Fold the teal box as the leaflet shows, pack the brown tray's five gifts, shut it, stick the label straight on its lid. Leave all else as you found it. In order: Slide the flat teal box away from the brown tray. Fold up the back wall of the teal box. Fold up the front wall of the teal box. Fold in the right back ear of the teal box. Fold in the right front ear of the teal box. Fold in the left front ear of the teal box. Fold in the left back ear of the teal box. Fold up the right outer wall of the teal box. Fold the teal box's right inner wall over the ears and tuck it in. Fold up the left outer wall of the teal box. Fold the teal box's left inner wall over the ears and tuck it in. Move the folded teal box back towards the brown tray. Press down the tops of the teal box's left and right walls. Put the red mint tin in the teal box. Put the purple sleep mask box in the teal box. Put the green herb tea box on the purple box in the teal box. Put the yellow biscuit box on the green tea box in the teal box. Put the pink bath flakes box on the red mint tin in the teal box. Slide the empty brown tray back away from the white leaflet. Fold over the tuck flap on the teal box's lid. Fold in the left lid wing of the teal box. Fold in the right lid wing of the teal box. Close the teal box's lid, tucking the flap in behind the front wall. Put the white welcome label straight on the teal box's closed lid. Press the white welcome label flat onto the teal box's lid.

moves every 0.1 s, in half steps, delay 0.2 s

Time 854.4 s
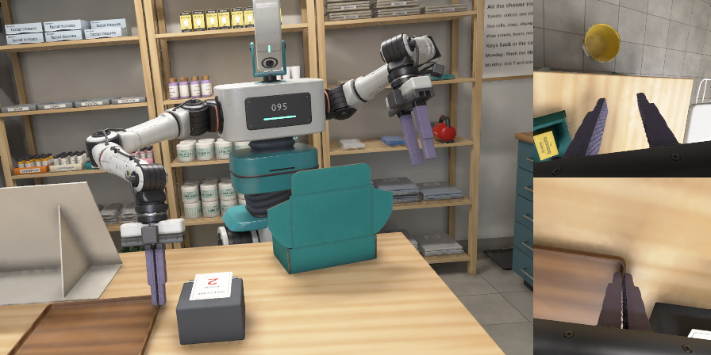C513 R433620487501597476600500503004e390546565 L582559514511591461524459412046e610501607

R501500432
R502500420
R502500424
R501498448
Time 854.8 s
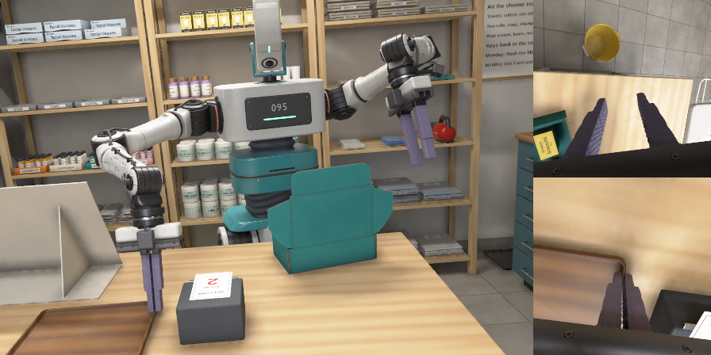C513 R432620478501597476600499503004e396547560 L582559514511591461524459412046e610501607

R501500472
hold
R500498496
hold
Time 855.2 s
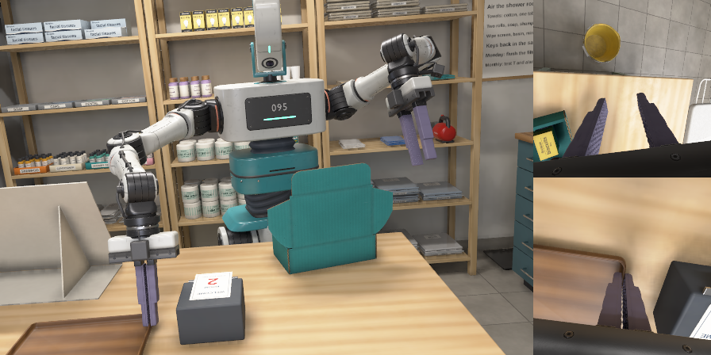C513 R433620466501597477600499503004e408548553 L582559514511591461524459412046e610501607

hold
R500500498498500500521
hold
hold
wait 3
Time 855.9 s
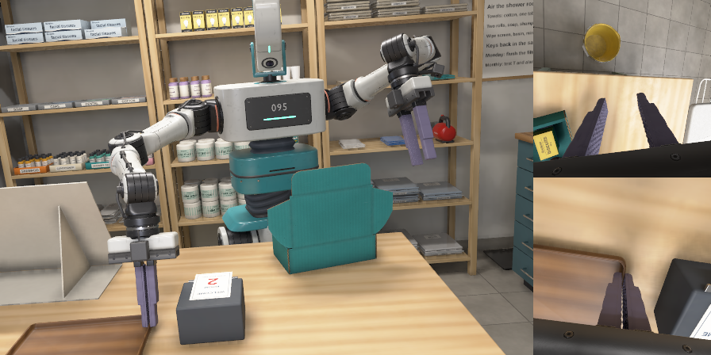C513 R433620466501597476600500503009e408548553 L582559514511591461524459412046e610501607

R500494502
R498462502
R498428502
R502412502500498500500
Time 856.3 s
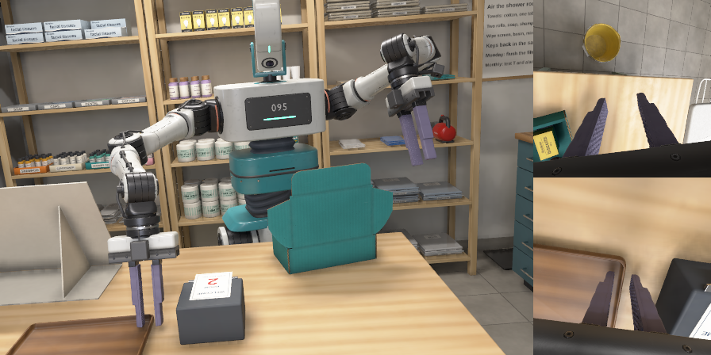C513 R433618466501597476600500503024e407546553 L582559514511591461524459412046e610501607

R510414502500492500500e496460500
R522432506496480498500
R536452511494470496504
R542468513494466494500
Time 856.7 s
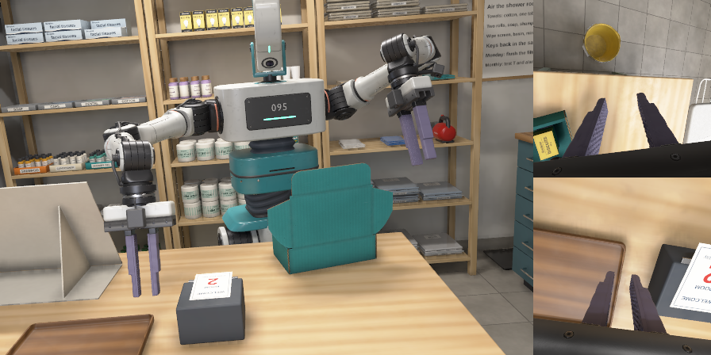C513 R433602466502597475600500506024e405540553 L582559514511591461524459412046e610501607

R542474513494466494500
R542478513494466494500
R542478513494466494500
R542478515494466494500
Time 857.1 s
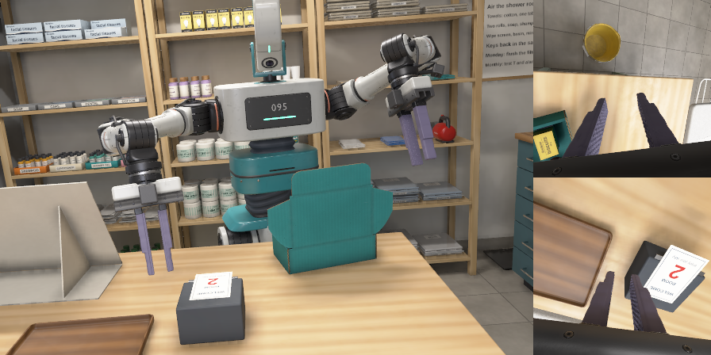C513 R443592469514595472594497533028e401538555 L582559514511591461524459412046e610501607

R542476515492466494500
R544476513492466494500
R542476513494466494504
R542476515494466494500
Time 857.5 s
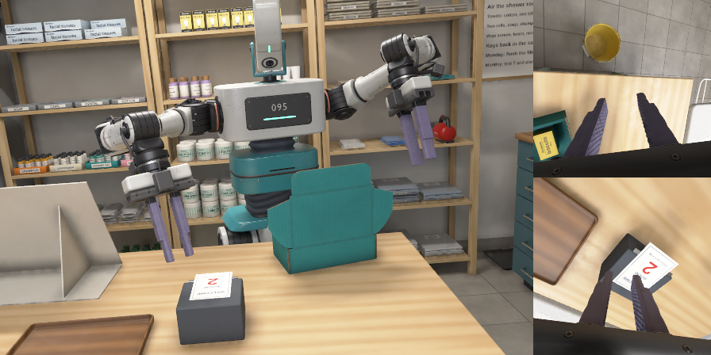C513 R452587472525593472582495557028e400538556 L582559514511591461524459412046e610501607

R542476515492466494500
R542478517492464496500e504492496
R544476517494464496500
R542476515494466494500
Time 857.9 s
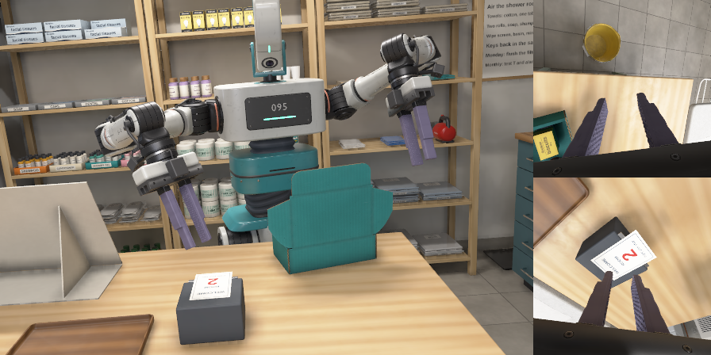C513 R462582476536590475563496577032e401538556 L582559514511591461524459412046e610501607

R540476515494466494500
R540476517494466494500
R542476517492466494500
R542478517492466494500
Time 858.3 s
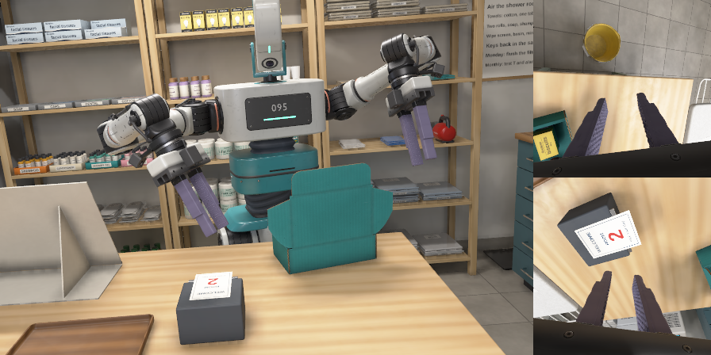C513 R471576479546587482540498592032e404537554 L582559514511591461524459412046e610501607

R540478517494466494505
R540476517494466494500
R540474517492466494500
R540476517492466496500
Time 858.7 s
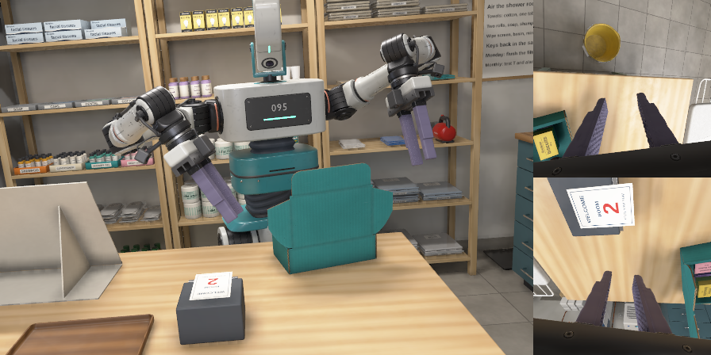C513 R479572483553584489518502598032e407537552 L582559514511591461524459412046e610501607

R540476519494466496500
R540478519494466494500
R536480517494468494500
R522486510496482498503e520488494
